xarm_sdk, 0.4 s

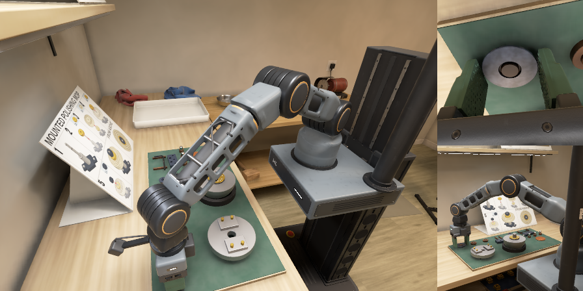R 573 287 32, -1 0 -100, 4 -100 0, 55. Base. Camera 551 580 526, -20 -83 -52, -97 22 2
arm.set_servo_cartesian([573.4, 287.0, 32.4, -179.9, 0.6, 2.5])
arm.set_gripper_position(494)
base.move(0.0, 0.0, 0.0)

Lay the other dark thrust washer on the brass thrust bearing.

arm.set_servo_cartesian([572.3, 285.2, 38.2, -179.9, 0.6, 2.5])
arm.set_gripper_position(426)
base.move(0.1, 0.0, 0.0)
